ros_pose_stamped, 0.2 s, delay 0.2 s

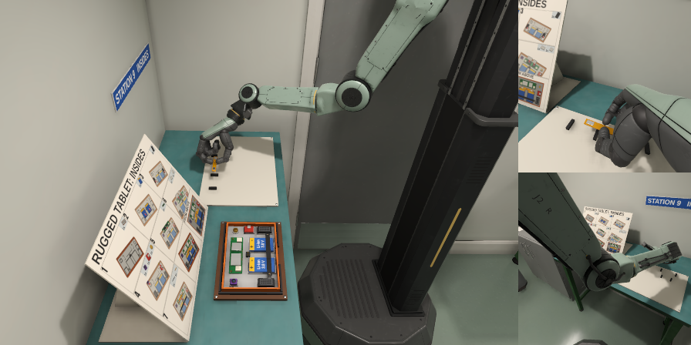R 633 -77 36, 1 47 -88, 100 -1 0, 0, tips 22 42 129, 25 68 130, 8 54 75, -14 51 67. Camera 526 906 761, -4 -79 -61, -100 3 3
pose: {position: {x: 0.6330, y: -0.0772, z: 0.0364}, orientation: {x: -0.689, y: -0.682, z: -0.174, w: 0.170}}
gripper: {position: 0.0000}
thumb: {thumb_x: 0.0223, thumb_y: 0.0419, thumb_z: 0.1291}
index: {index_x: 0.0249, index_y: 0.0676, index_z: 0.1304}
middle: {middle_x: 0.0084, middle_y: 0.0543, middle_z: 0.0755}
ring: {ring_x: -0.0136, ring_y: 0.0513, ring_z: 0.0674}

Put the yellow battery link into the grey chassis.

pose: {position: {x: 0.5978, y: 0.0074, z: 0.0519}, orientation: {x: -0.692, y: -0.683, z: -0.168, w: 0.162}}
thumb: {thumb_x: 0.0232, thumb_y: 0.0475, thumb_z: 0.1267}
index: {index_x: 0.0249, index_y: 0.0639, index_z: 0.1284}
middle: {middle_x: 0.0084, middle_y: 0.0534, middle_z: 0.0760}
ring: {ring_x: -0.0136, ring_y: 0.0505, ring_z: 0.0679}
